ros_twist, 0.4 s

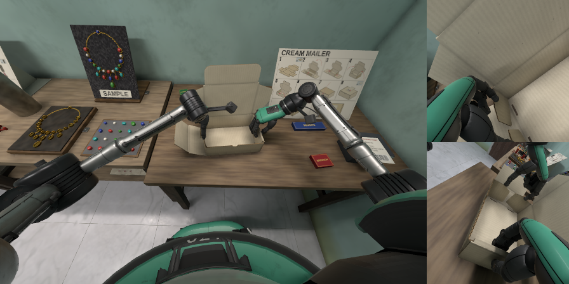R 471 -246 58, -5 8 -100, 16 98 7, 5, tips 10 36 124, 24 55 125, 6 57 125, -10 43 56, -22 41 51. L 509 -20 84, -2 -1 -100, -100 6 2, 50, tips 14 2 124, 15 -82 125, 6 -44 75, -10 -40 66, -21 -39 59. Base. Head -7 49. Camera 122 -9 524, 57 -8 -82, -12 -99 1

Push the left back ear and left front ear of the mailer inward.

right_twist: {linear: {x: 0.000, y: 0.000, z: 0.000}, angular: {x: 0.00, y: 0.00, z: 0.00}}
right_gripper: {position: 0.000}
right_thumb: {thumb_x: 0.000, thumb_y: 0.000, thumb_z: 0.000}
right_index: {index_x: 0.000, index_y: 0.000, index_z: 0.000}
right_middle: {middle_x: 0.000, middle_y: 0.000, middle_z: 0.000}
right_ring: {ring_x: 0.000, ring_y: 0.000, ring_z: 0.000}
right_little: {little_x: 0.000, little_y: 0.000, little_z: 0.000}
left_twist: {linear: {x: 0.000, y: 0.000, z: 0.000}, angular: {x: 0.00, y: 0.00, z: 0.00}}
left_gripper: {position: 0.029}
left_thumb: {thumb_x: 0.003, thumb_y: -0.025, thumb_z: 0.002}
left_index: {index_x: 0.000, index_y: 0.000, index_z: 0.000}
left_middle: {middle_x: 0.000, middle_y: 0.000, middle_z: 0.000}
left_ring: {ring_x: 0.000, ring_y: 0.000, ring_z: 0.000}
left_little: {little_x: 0.000, little_y: 0.000, little_z: 0.000}
cmd_vel: {linear: {x: 0.000, y: 0.000}, angular: {z: 0.000}}
head: {pan: 0.00, tilt: 0.00}
